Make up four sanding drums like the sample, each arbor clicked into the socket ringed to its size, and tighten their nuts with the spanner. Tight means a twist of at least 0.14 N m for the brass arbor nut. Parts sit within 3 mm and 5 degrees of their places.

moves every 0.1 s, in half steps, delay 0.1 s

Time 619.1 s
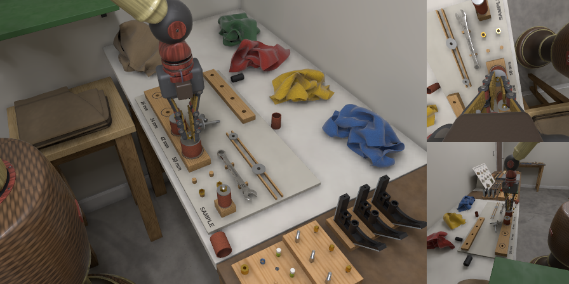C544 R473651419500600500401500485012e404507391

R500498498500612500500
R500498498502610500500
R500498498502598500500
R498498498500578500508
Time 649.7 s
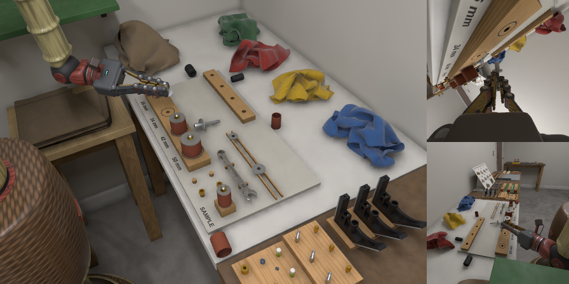C544 R453650463597513480524460589006e381537454

R464502546462458490500
R466502546462460488500
R468504544466462486500
R470504538472466488500
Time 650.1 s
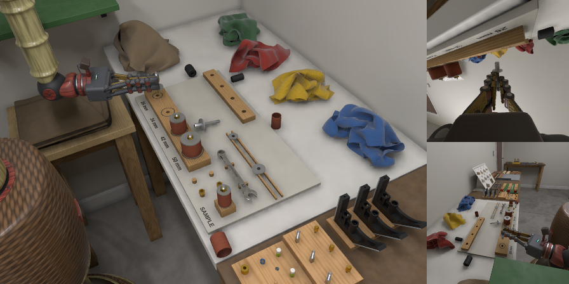C544 R445651474600504507493486599006e375543459

R478510524480476490500
R488512512490486494500
R496510504496494498500
hold
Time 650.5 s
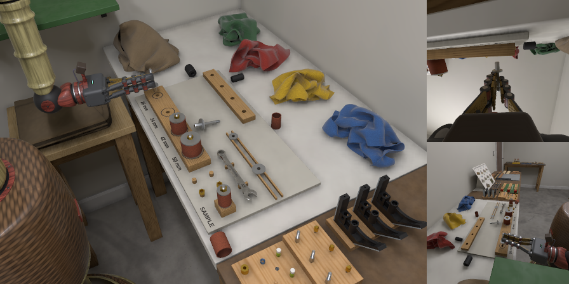C544 R441654479597500523477500597006e373549462

hold
hold
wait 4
R502504496
R504510496498502500500
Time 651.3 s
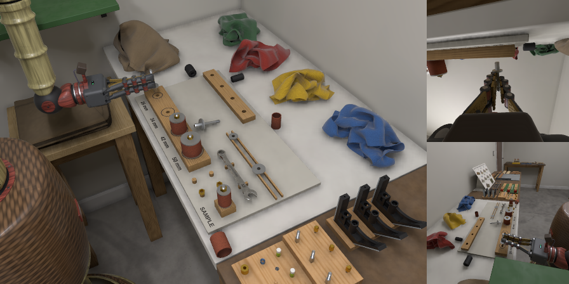C544 R441654479597500523477500597006e374549462

R504512496
R502512496
R500510496500500500500
R498508496
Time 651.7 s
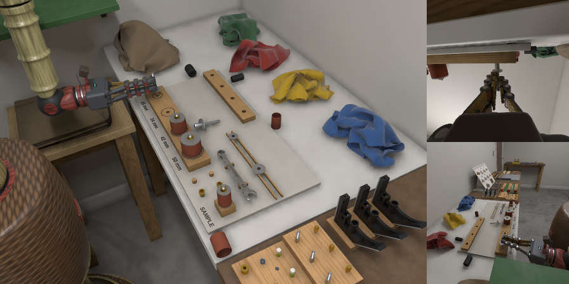C544 R442657478598500522478501598006e374552463

R498504498
hold
hold
hold
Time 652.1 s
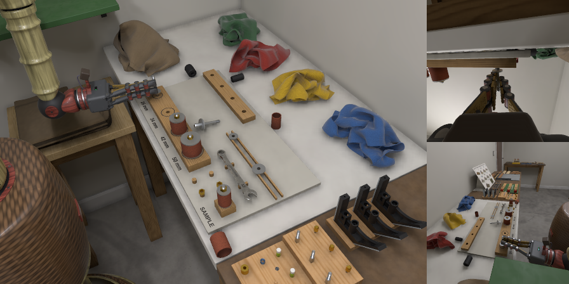C544 R442659478598500522478501598006e374553464

R498504496
R498512496
R498516498
R498514498500500502500
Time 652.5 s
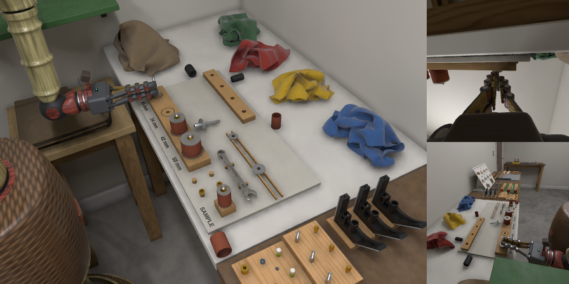C544 R442661478598500522478501598006e374555464

R498512498500500504500
R498512496
R500518498498500506500
R500520498
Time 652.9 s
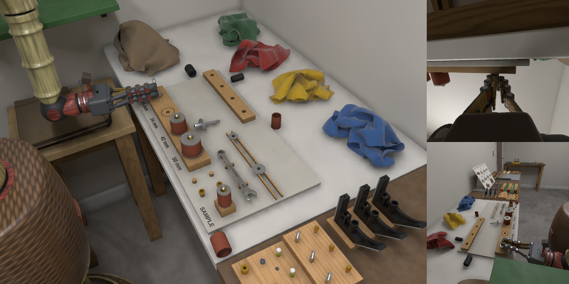C544 R442662478598500521479501598006e375557465

R500522498
hold
hold
R500522496
R500524496498498510500
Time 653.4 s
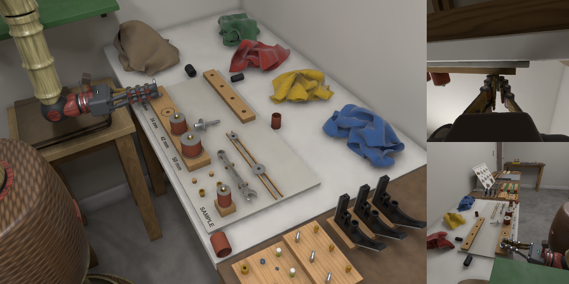C544 R442662479598499521479501598006e375558465

hold
hold
hold
R498516496498498508500
R498508496498498506500
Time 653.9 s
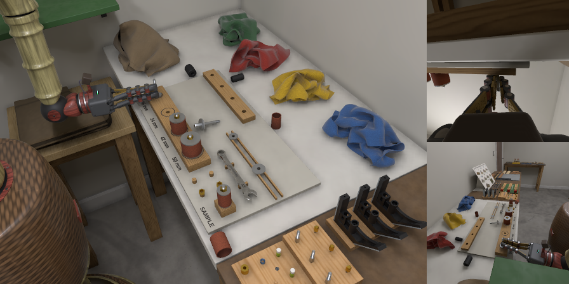C544 R442662478598500521479501598006e375558465

R498500496498500504500
R498494496500500502500
R498492496
hold
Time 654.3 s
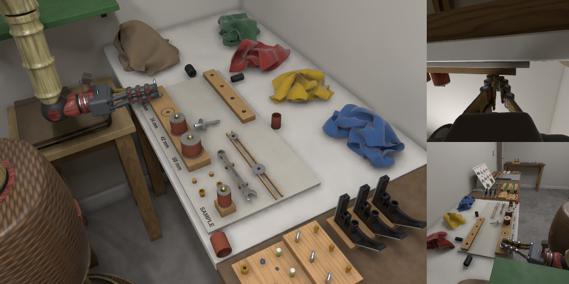C544 R442662478598500521479501598006e374557465

hold
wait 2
R498494498
R498496498500500500518
hold
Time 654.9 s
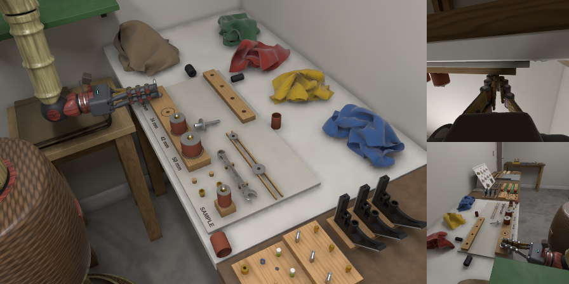C544 R442662478598500521479501598006e374557465

hold
hold
hold
hold
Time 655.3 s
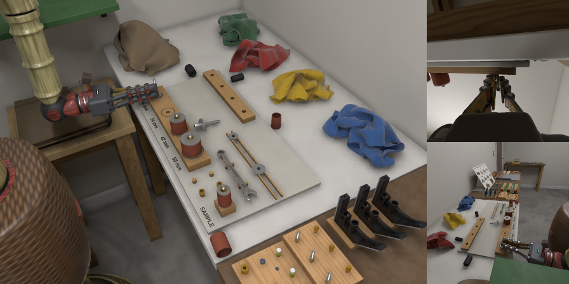C544 R442662479598500521479501598011e374557465

R500498496
hold
hold
hold
R486494496
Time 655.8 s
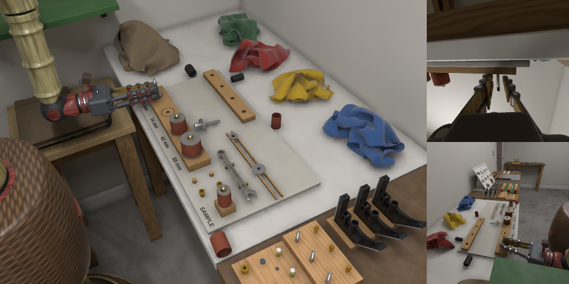C544 R442662478598500521479501598025e374557465

R476484492
R472458492
R480436490502502500500
R500426488510508504500
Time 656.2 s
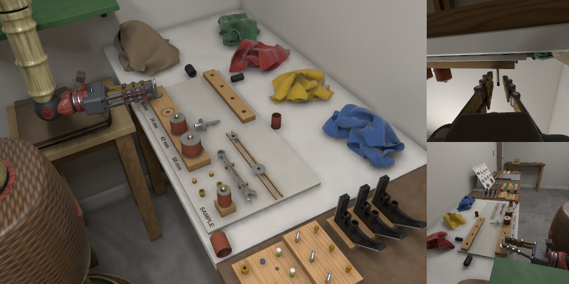C544 R438657478598500522478501598025e369549462

R524434486520516506500
R544460482530526508500
R556486478538532510500
R560496476542534512500
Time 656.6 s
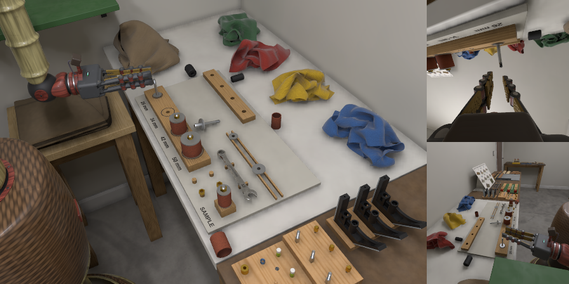C544 R442646475599503511489487599025e372540457

R558496474542534514500
R558496472542536514500
R558496472542536512500
R558498474542534512500
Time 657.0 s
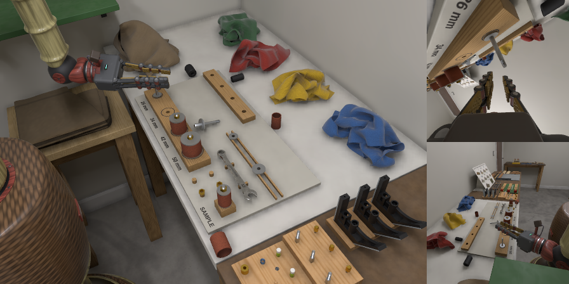C544 R457646470598514484520455587025e383535453

R558498476542534514509
R556496478544534514500
R554496482544534514500
R550498486542534514500
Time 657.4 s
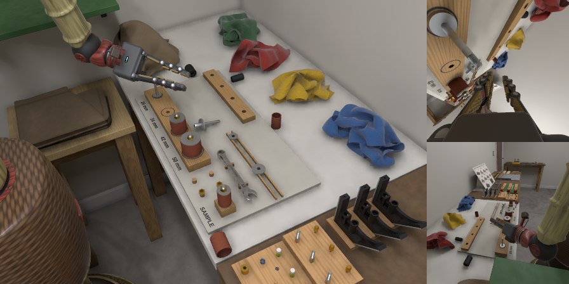C544 R468647466591528469542436565025e390530448

R548496496542534512500
R544498506542534512500
R540498516542534514500
R534498526542534514500
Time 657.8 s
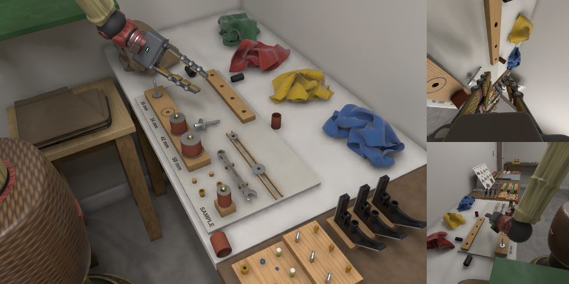C544 R478647465578548459561426529034e398526442

R530496534542534514500
R528496538544534514500
R528498542544534514500
R526498542542534512500
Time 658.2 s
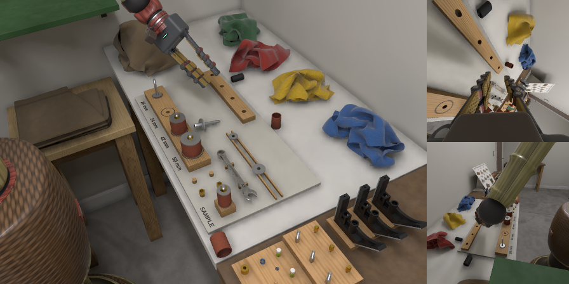C544 R486648474559570460571432484034e405523439

R526498544542534512500
R526498544544534514500
R526496544544532514500
R526496542544532512500
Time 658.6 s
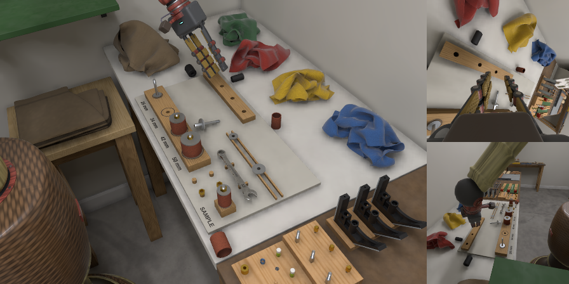C544 R492648484542586471568449447034e412524437

R526496544544534512500
R526496544544534514500
R526500544542534514500
R526502544542534512500
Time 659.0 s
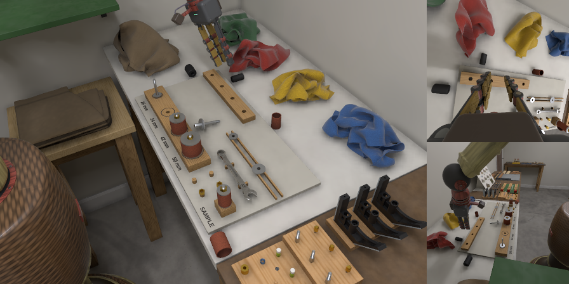C544 R497648493530595488556473422034e417524435

R524512542540530512500
R514540526528520508500
R504568508
R496566496
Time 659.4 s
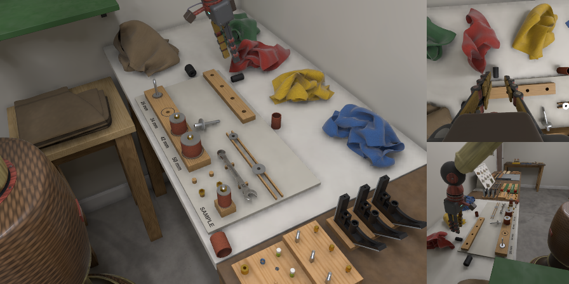C544 R503652502521597508538499408034e423528434

R498540496
R498514496
hold
hold
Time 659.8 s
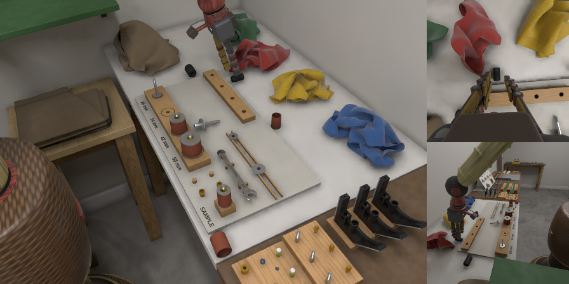C544 R503662502521597509538500407034e425533436

R498498496
hold
hold
hold
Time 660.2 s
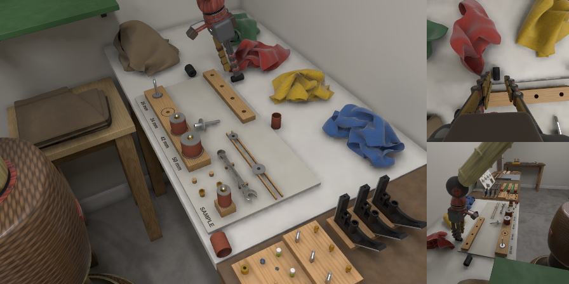C544 R502663502521597509538500407034e425533436

hold
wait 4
R500506500500500500495
R500516504
R502528506
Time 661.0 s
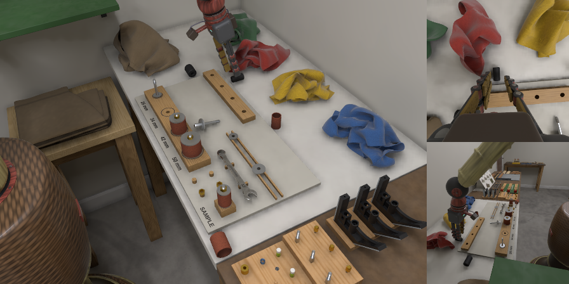C544 R502664502521597508538500408034e425533436

R504532506502502500500
R504526502
R502514498
R500502498
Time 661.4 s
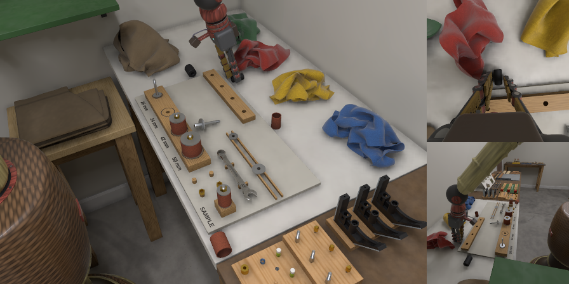C544 R504671504521597509537500407029e428539438

hold
hold
R500496498500500500485
hold
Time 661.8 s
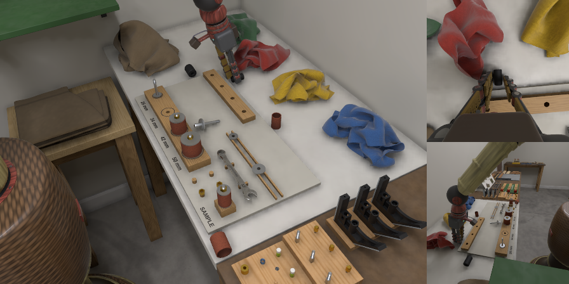C544 R503671504521597509537500407029e428539439

hold
hold
hold
hold
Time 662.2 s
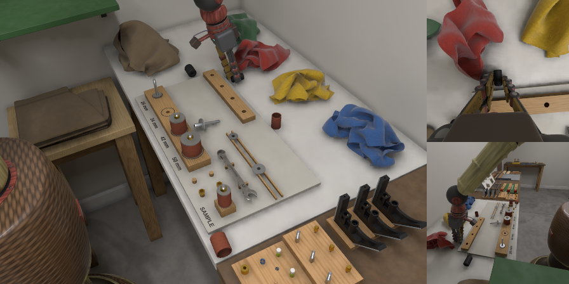C544 R504671504521597509537500407021e428539439

hold
hold
R500496496500500500493
hold
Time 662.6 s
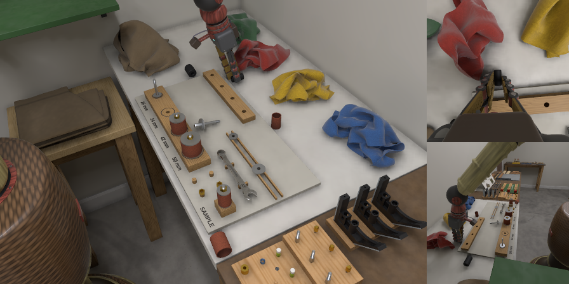C544 R504671504521597509537500407019e428539439

hold
R498496498
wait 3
R498484496
R496470496500500502500
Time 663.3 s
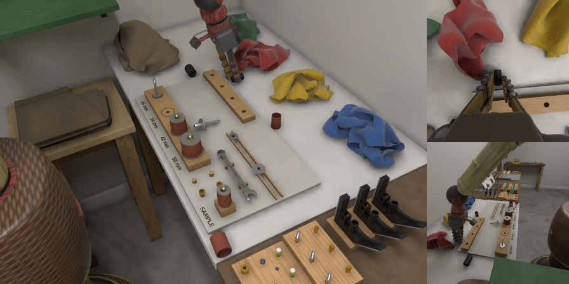C544 R504671504521597509537500407018e428539438

R484452490500504512500
R470446482500510524500
R454452474502514536500
R442464470502518546500
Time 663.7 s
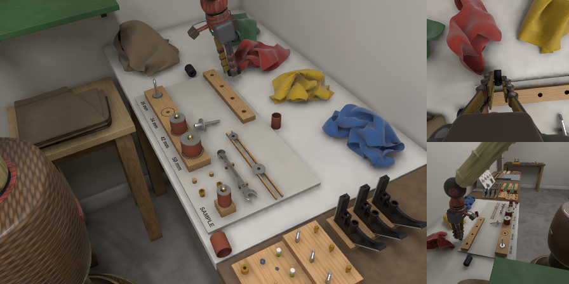C544 R501663502514599508534503406018e427534436

R436472468502520552500
R436476468502520554500
R436476468502520554500
R436476468500520554500
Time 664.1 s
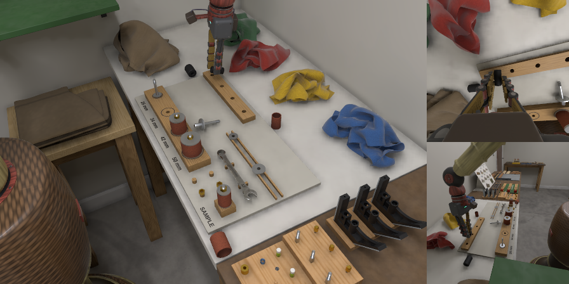C544 R488657496481598510518513402018e431533432

R436474468502520554500
R436476468502520554500
R436476466502520554500
R436476468502518554500
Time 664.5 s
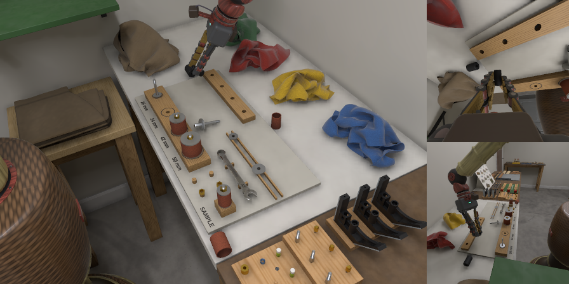C544 R474651489445581517494517402018e439537426

R436476468502518554500
R438476468500520554500
R438474468500520554500
R438474468502520552500
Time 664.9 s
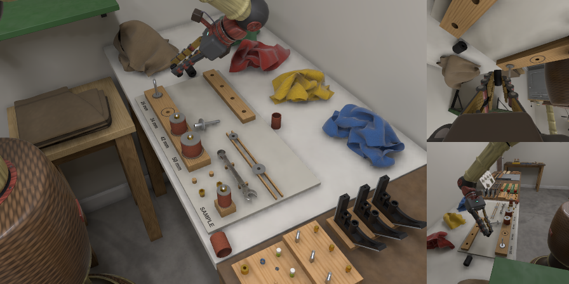C544 R462647484424559526477513404018e443540423

R442476470502518548500
R450480474502516542500
R468494482502510530500
R482506490500506518500
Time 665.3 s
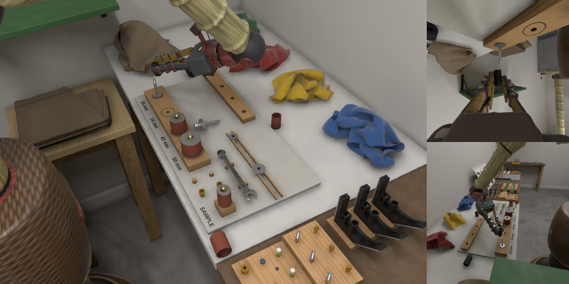C544 R450642478412529539460502408018e447545418

R492506496
R496500496
R498496496
hold
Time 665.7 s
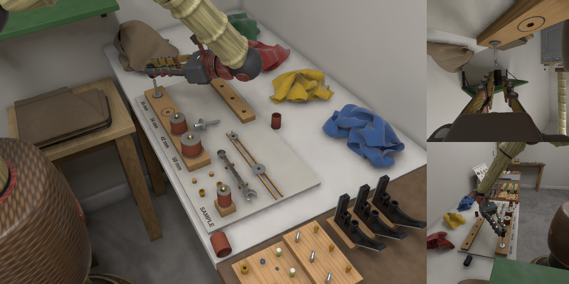C544 R449644478412524540459500409018e448546418

hold
hold
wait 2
R498504500
R498510504
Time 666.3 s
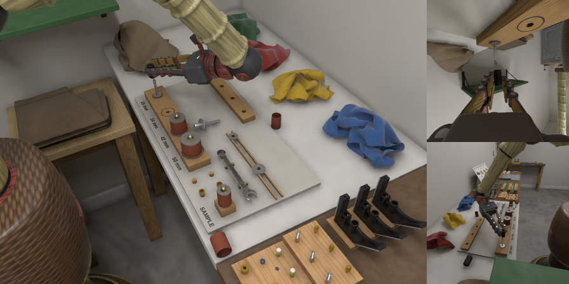C544 R449644478412524540459500409018e448546418

R498514504
R500514502
R500512500
R500508498500500498500
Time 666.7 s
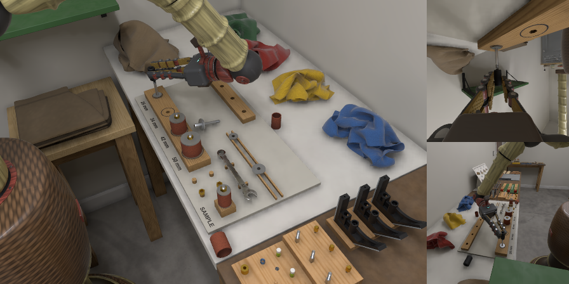C544 R449647479412524540459500409018e449549420

hold
hold
R498496496
hold
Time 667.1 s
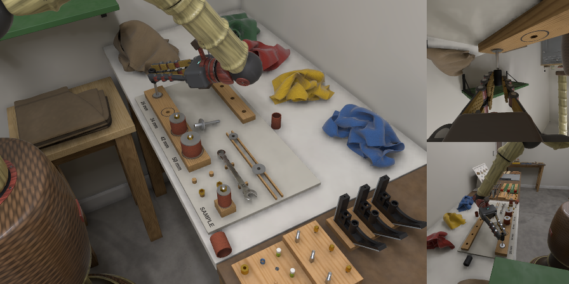C544 R449649479412525540459500409020e449550420

hold
hold
R498506498
R498516498
R498528498
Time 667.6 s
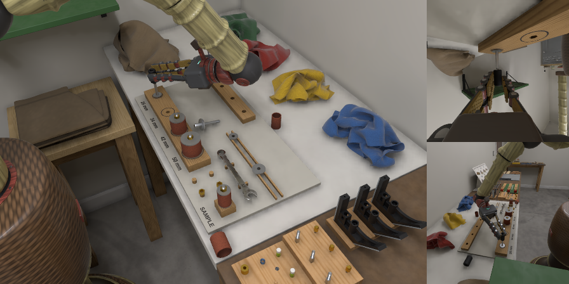C544 R449649479412525540459500409020e449550420

R498536498
R498536498
R498532498
R498524498
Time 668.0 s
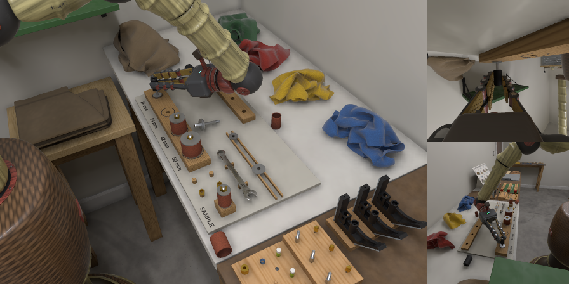C544 R449657479412524540459500409020e451556421

R498514498
R498504498
R498500498500500500511
hold
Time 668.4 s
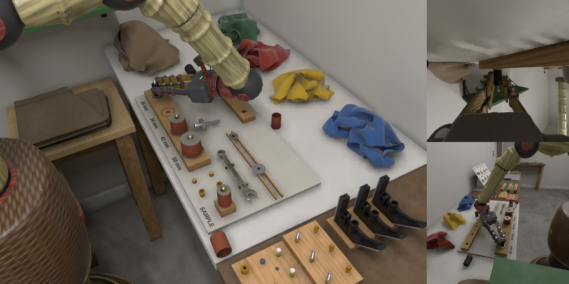C544 R449660479412524540459500409020e453560422

hold
hold
R498498498500500498500
hold
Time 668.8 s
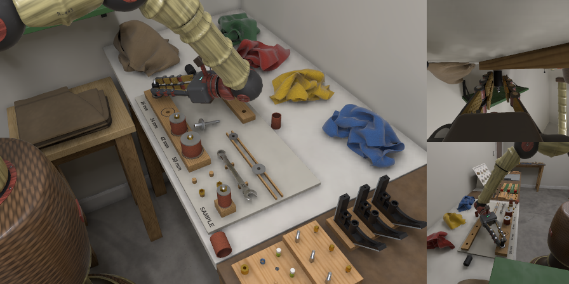C544 R449661479411524540459500409027e453560422

hold
hold
hold
R510492492
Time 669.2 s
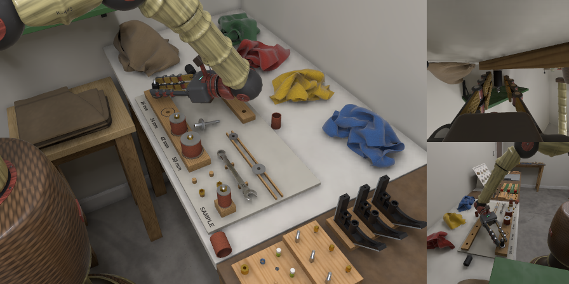C544 R449661479412525540459500409031e452559422

R524488486500500498506
R550486476498498490500
R572486466494496478500
R590490460490492462500
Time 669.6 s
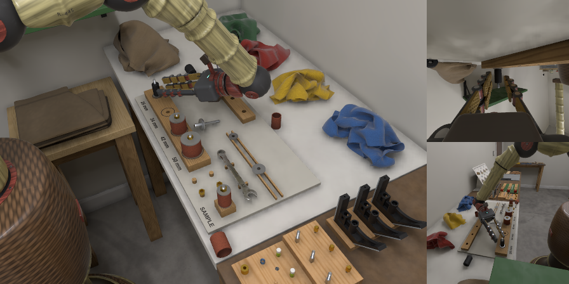C544 R456659476413529539460501408031e454559419

R598492459488490452500
R602492459486488446500
R604494457484488446500
R606494459486488446500
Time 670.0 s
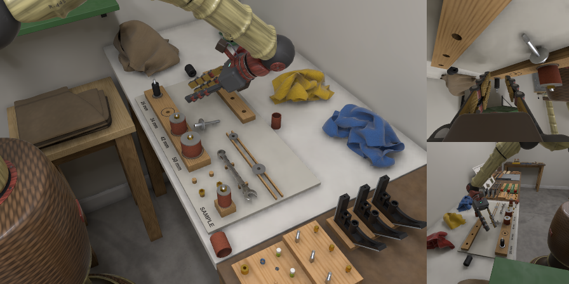C544 R477659467426560529468505405037e453551415

R604494457486488446500
R604494457486488444500
R606492459484488444500
R606490459484488444500
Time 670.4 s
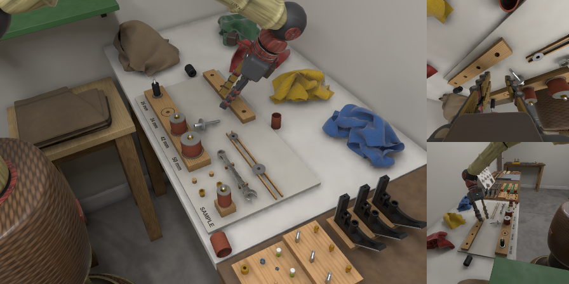C544 R500658458452586516478506403037e451542412

R606492459486488446500
R598492461486488448500
R586492464488490454500
R562492474492492466500
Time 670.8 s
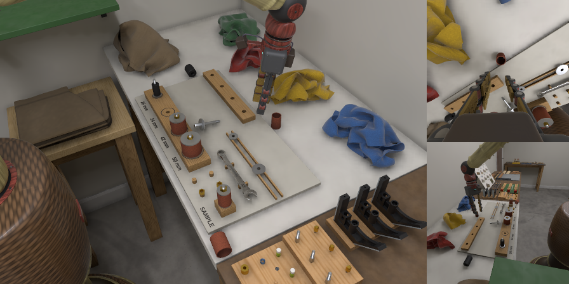C544 R522658450486599504488502401037e447536411

R538494484494496478500
R516498492496498488500
R504498498
hold
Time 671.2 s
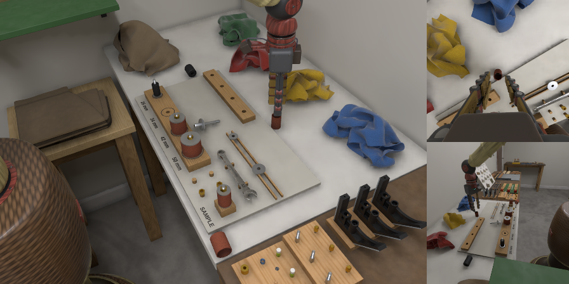C544 R529657447499600500491500400037e445534410

hold
hold
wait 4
R496510496
R496524496
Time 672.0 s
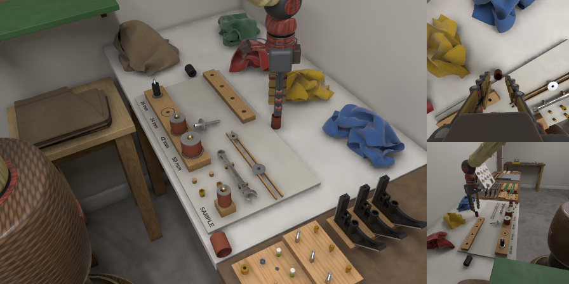C544 R530657447500600500491500400037e445534411

R496538496
R498542498
R498536498
R498522498
